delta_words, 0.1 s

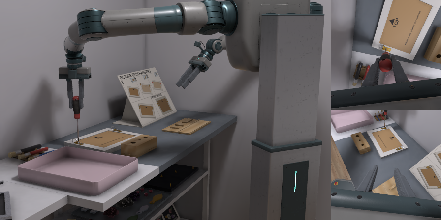R 79 336 2134, -64 71 -29, -41 1 91, 50. L -384 386 1874, 0 100 0, 100 0 -9, 33. Base. Camera 580, 0 21 98, 100 0 0

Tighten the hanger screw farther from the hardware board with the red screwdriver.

R right 0 L right 0 tipaway 0 close 32 B500500500
